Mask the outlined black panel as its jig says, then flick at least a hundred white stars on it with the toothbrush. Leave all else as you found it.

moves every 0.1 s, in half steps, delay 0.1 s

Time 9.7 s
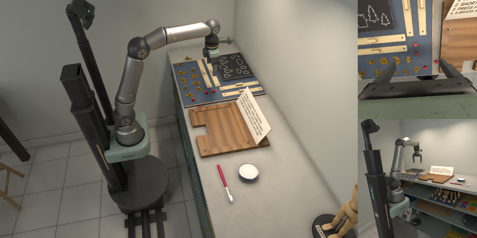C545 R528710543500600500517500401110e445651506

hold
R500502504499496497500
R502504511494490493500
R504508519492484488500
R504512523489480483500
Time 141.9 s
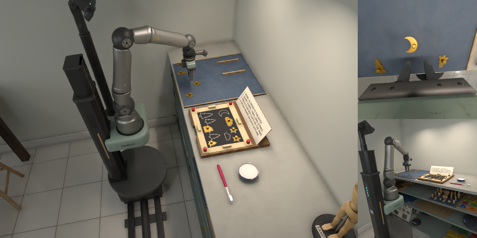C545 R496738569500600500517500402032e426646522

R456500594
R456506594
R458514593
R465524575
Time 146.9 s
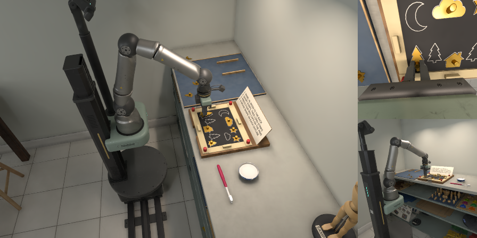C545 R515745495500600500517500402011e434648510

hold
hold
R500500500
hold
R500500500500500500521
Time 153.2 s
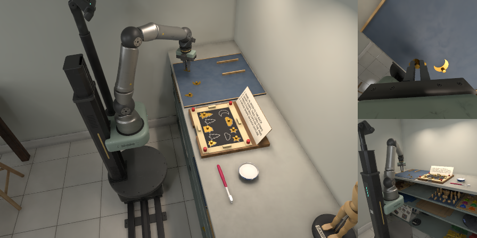C545 R496740583500600500588500453011e433648526

R536500405498520499500
R534500404500518500500
R534500404500518500500
R534500404500520500500
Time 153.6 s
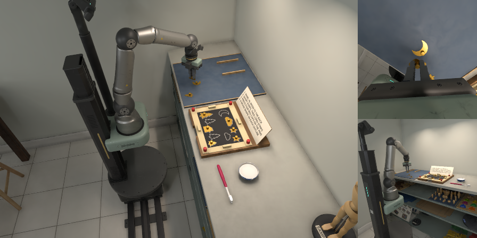C545 R502739564500600500582500442011e430647521

R536500405500520500500
R534500404498520499500
R534500406498520499500
R534500404500520500500
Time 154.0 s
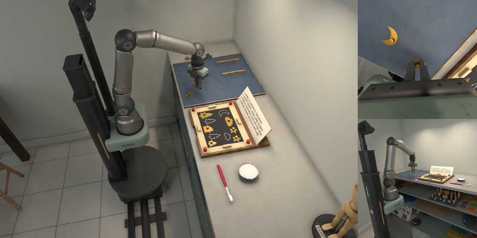C545 R511740539500600500570500429011e430647517

R534500404500520500500
R534498404500520500500
R534500404498518499500
R536500405498518499500
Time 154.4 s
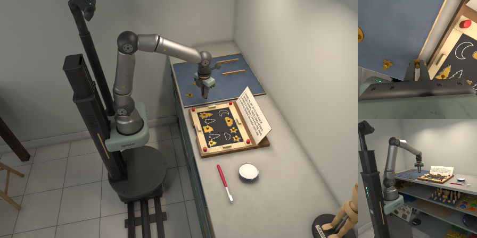C545 R518739520500600500560500420011e433648514

R534500404500520500500
R534500406500520500500
R534500406498520499500
R534500404498520499500
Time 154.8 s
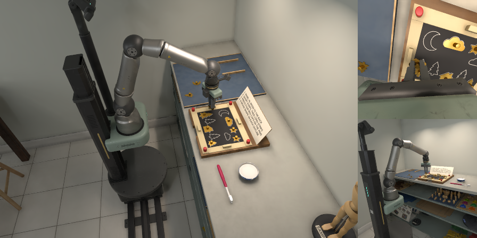C545 R526739496500600500546500411011e442651508

R534500404500520500500
R536500405500518500500
R536500405500518500500
R534504406500518500500
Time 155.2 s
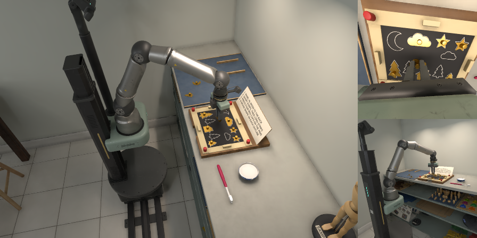C545 R533739477500600500534500406011e449654503

R532512410498518499500
R526520426498518499500
R516528453500516500500
R509524478501510498500
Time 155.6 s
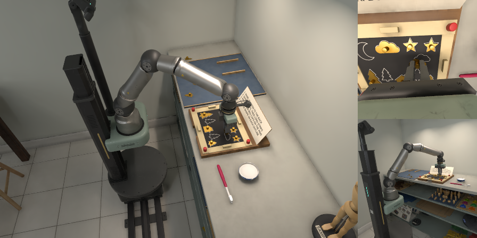C545 R539743459499600500520500402011e459661495

R505512493
R500502500498502499500
hold
hold
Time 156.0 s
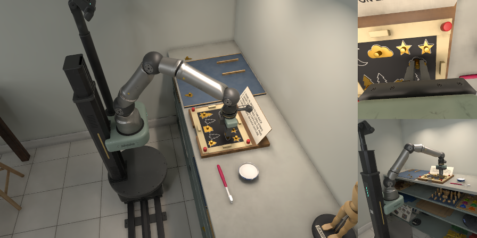C545 R540745458500600500517500401011e461663494

R500508500
R498516499
R498514499
R500504500
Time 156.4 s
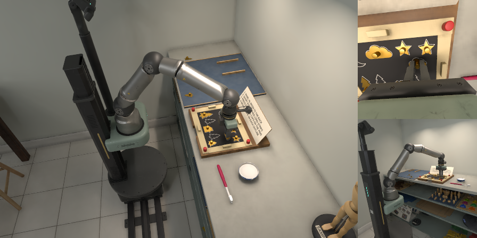C545 R540748457500600500517500401011e461663494

hold
hold
R500500500500500500521
hold
hold
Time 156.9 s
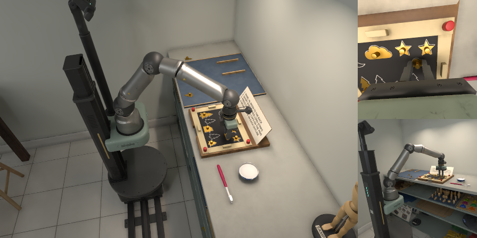C545 R540748458500600500517500401032e461663494

hold
R499498502
R498482512
R493464525
R486464554500502500500
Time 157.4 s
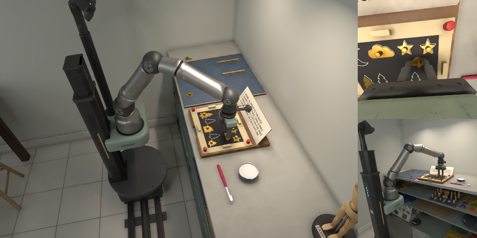C545 R540745459500600500517500401032e460663494

R479476582502506501500
R476486596
R476494598500504500500
R475498600500506500500
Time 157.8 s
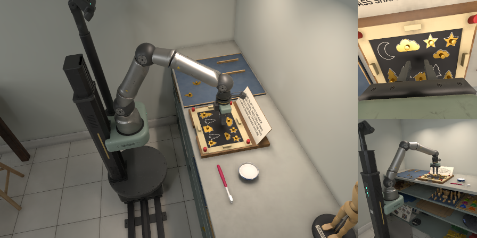C545 R535740477500600500514500401032e453657502

R475500600
R473500599499504502500
R474500601499504502500
R474500601502504501500
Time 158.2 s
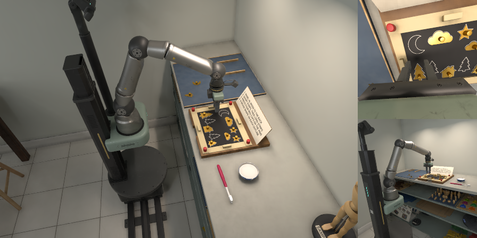C545 R529740500500600499510499400032e445652509

R475500600502506501500
R475500600500506500500
R475500600500504500500
R476500598500504500500
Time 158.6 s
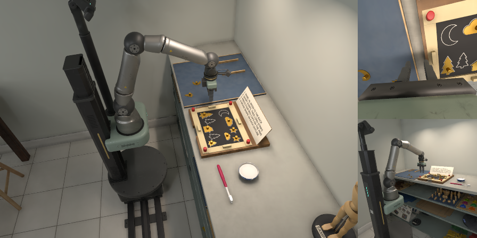C545 R524740523500600499506499400032e440650515

R475500600500504500500
R475500600502504501500
R475500600502504501500
R475500600500504500500
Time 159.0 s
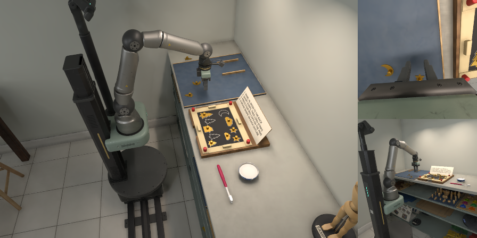C545 R518740545500600500503500400032e437649520

R475500600500504500500
R475500600502506501500
R475500600
R473500599500504500500
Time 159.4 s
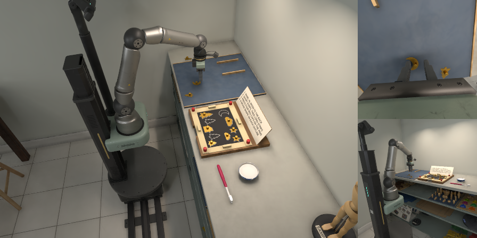C545 R513740567500600500499500400032e438650526

R473502599500506500500
R474500601
R477500600500504500500
R475500600500506500500
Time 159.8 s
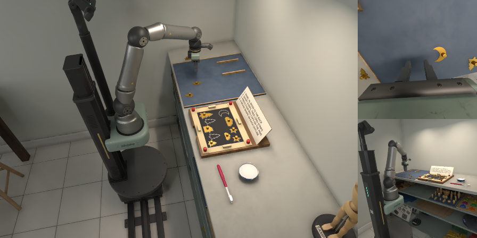C545 R506740593500600499495499400032e442654536

R473500599
R475500600503504499500
R475502600502504501500
R475502600500504500500
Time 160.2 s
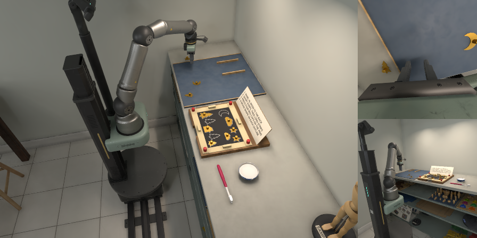C545 R500740615500600500491500400032e445659547

R475502600500504500500
R475510595500504500500
R477520588501504498500
R485530563503504499500
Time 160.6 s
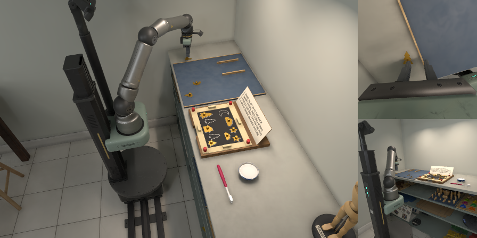C545 R495742634500600499489499401032e447665558

R491534535502504501500
R498522512
R499506504
hold
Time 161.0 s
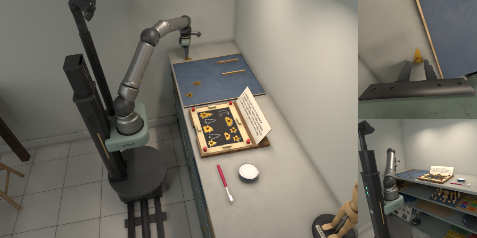C545 R494747641500600500486500401032e449671565

hold
R501512498
R503524497e510502497
R503528497e511504498
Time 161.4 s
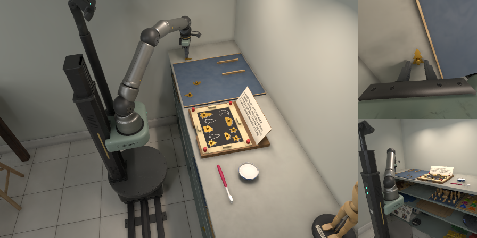C545 R494749641500600500486500401032e449671565

R501524498
R500514500
hold
hold
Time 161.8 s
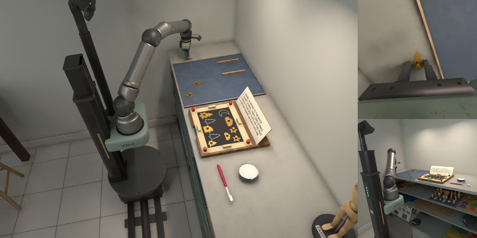C545 R494753640500600500486500401032e450672565

R500500500
R500500500500500500468
hold
hold
hold
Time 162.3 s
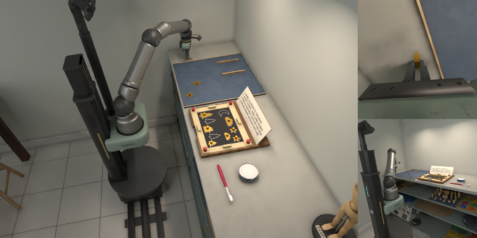C545 R494753640500600500486500401011e450672565

R500496500
R501478496
R502456490500498500500
R505440470500496500500
R508436445500494500500
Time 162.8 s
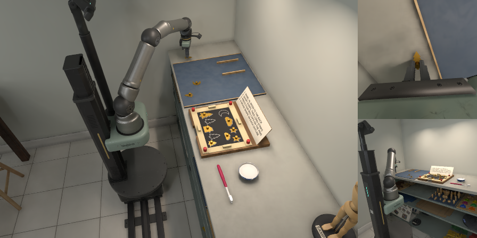C545 R494746639500600500488500401011e449668561

R513452421500494500500
R516476408500494500500
R516492401
R515496399498496499500
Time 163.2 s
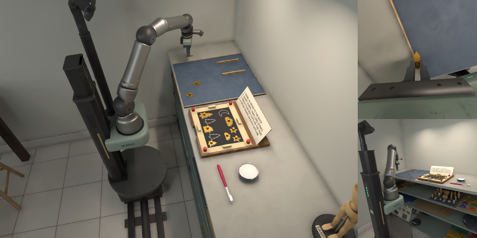C545 R497738623500600501492501400011e446661551

R517498399498494499500
R517500399499494502500
R517500399499496502500
R518500398500496500500
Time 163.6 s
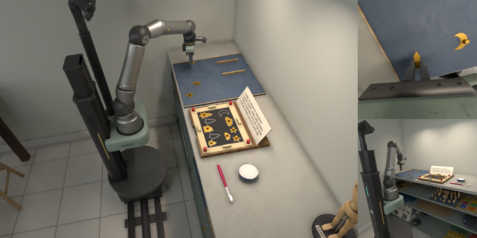C545 R501738598500600500496500400011e439652535

R517500399500494500500
R517500399498494499500
R517500399498494499500
R517498399
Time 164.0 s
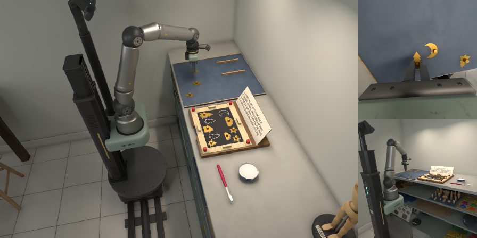C545 R504738578500600500499500400011e435649528

R517498399500496500500
R517500399500494500500
R517500399500494500500
R519500400497496501500
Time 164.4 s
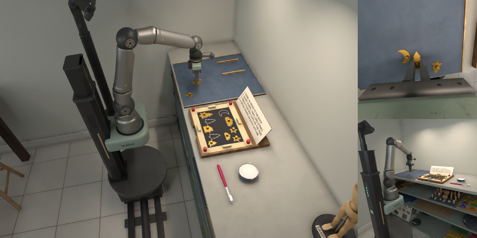C545 R508737555500600501504501400011e430647521

R517500399497496501500
R516500401500494500500
R517500399500494500500
R517500399498496499500
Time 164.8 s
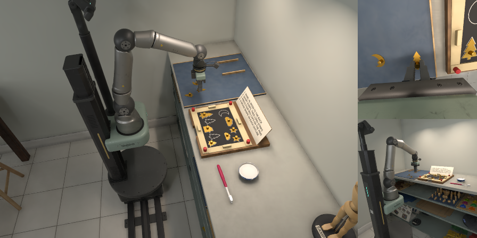C545 R512738533500600500508500400011e429646517

R517500399498496499500
R517500399500494500500
R519500400500494500500
R516502401
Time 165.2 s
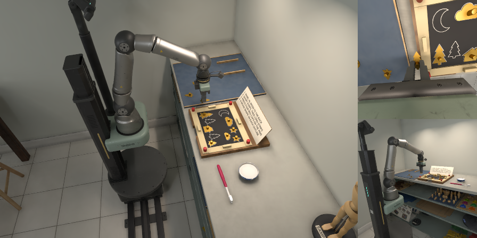C545 R516738507500600500512500401011e432647512

R515512403498496499500
R516522414500494500500
R512532440500496500500
R506536468498496499500
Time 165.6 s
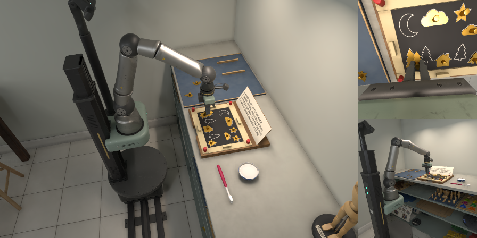C545 R519741487500600501516501401011e439649508

R501522487
R499506497
hold
hold
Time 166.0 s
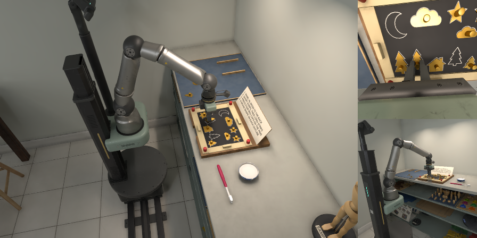C545 R520745484500600500517500401011e440650507

R500510500
R500518500
R500512500
R500502500500498500500
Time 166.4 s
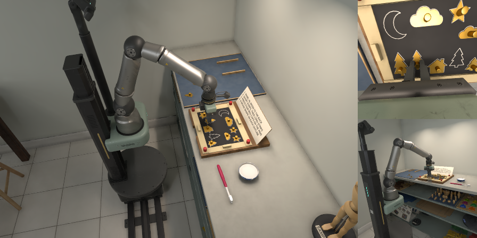C545 R520748484500600500517500401011e441650507

hold
hold
R500500500500500500521
hold
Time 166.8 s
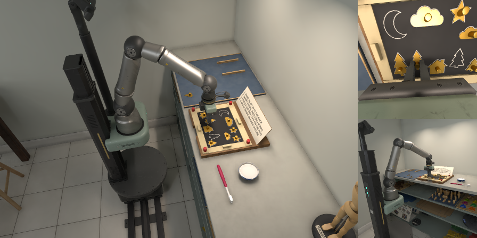C545 R520748484500600500518500402017e441650507

hold
hold
R499492504500498500500
R497478507500494500500
R494472517500486500500
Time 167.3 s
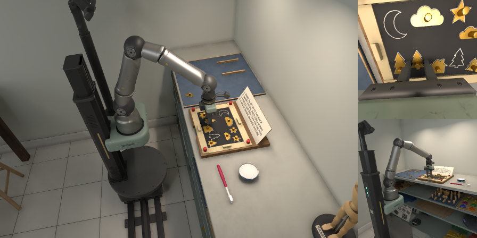C545 R520747485500600500519500402032e441650507

R490476526500476500500
R484480537500468500500
R480486548502466501500
R476490557500466500500
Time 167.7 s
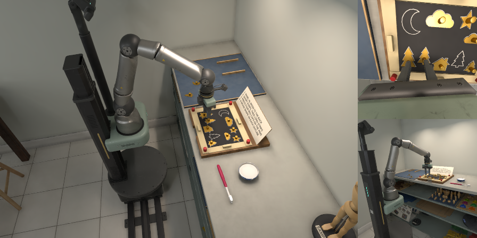C545 R517741490500600500535500406032e435648509

R476496564500466500500
R473498565500466500500
R475500561500466500500
R475500559500464500500
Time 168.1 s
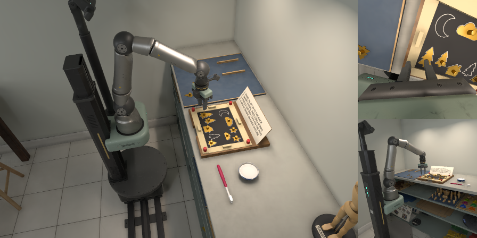C545 R512740504500600500559500419032e428646512

R476500557501464503500
R476500557501466503500
R478500558500466500500
R477500562500466500500
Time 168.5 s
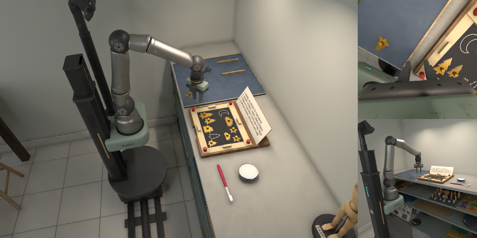C545 R506740517500600500578500438032e424645514

R473500567500466500500
R472502568500466500500
R474508563500464500500
R479512550502466501500
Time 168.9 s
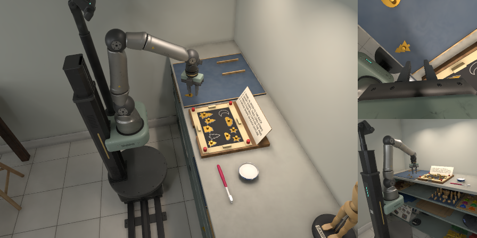C545 R500740532500600499592500461032e420645515

R484514537502468501500
R491516524500472500500
R495516513500478500500
R498512506500486500500
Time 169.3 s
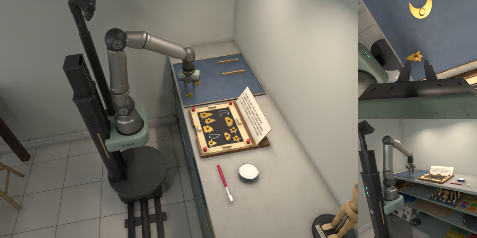C545 R497744541500600500599500487032e420645517

hold
hold
hold
R500512500
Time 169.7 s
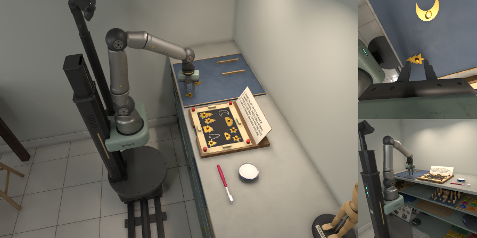C545 R497745541500600500600500491032e420645517

R497524501
R499528502
R500524500
R500514500
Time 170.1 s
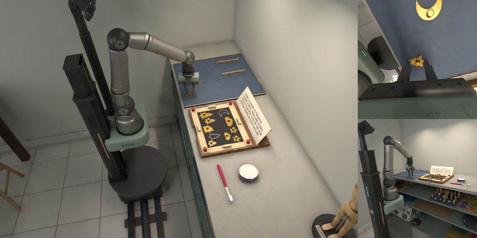C545 R497750541500600500600500491032e423645517

hold
R500500500
hold
R500500500500500500468
hold
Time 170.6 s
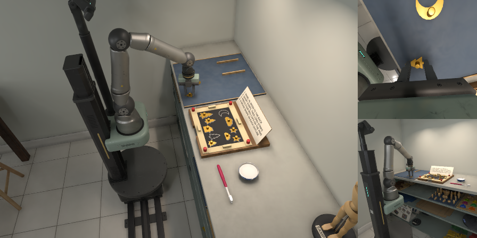C545 R496751541500600500600500491027e423645517

hold
hold
R501498498
R501482496500504500500
R503466493500508500500
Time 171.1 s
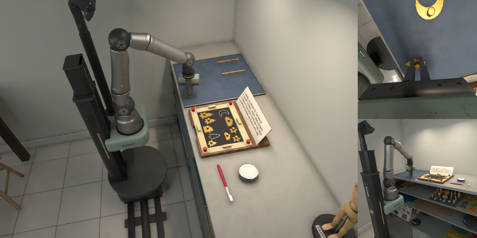C545 R496750541500600500600500491011e423645517

R502466488500518500500
R506474485500530500500
R506480483500536500500
R506482479500536500500
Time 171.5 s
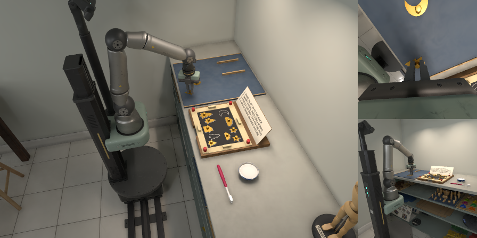C545 R498743538500600500595500470011e419645516

R508484473500536500500
R511488470500536500500
R510492468500536500500
R512494464500536500500
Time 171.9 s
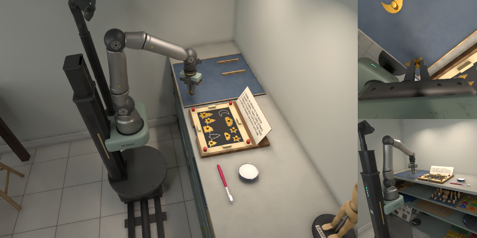C545 R499741532500600500585500448011e419645516

R514494458500536500500
R514498456500534500500
R514500458500536500500
R513500460500536500500
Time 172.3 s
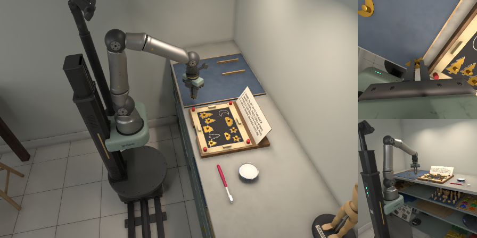C545 R502740523500600500567500426011e420645514

R513500460500536500500
R513500460500536500500
R512500462500534500500
R513500460500536500500
